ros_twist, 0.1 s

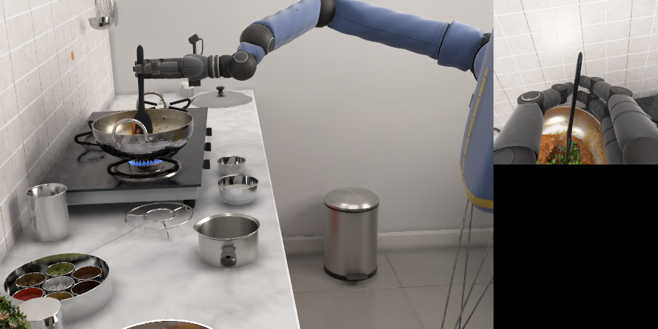R 1020 197 338, 99 17 0, 16 -97 -20, 1, tips 0 -13 176, 15 11 177, -15 9 178. Base. Camera 363 1850 658, 21 -92 -32, -98 -21 -4

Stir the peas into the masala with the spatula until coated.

twist: {linear: {x: 0.040, y: 0.112, z: -0.004}, angular: {x: 0.00, y: 0.00, z: 0.00}}
gripper: {position: 0.000}
thumb: {thumb_x: 0.000, thumb_y: 0.000, thumb_z: 0.000}
index: {index_x: 0.000, index_y: 0.000, index_z: 0.000}
middle: {middle_x: 0.000, middle_y: 0.000, middle_z: 0.000}
cmd_vel: {linear: {x: 0.000, y: 0.000}, angular: {z: 0.00}}
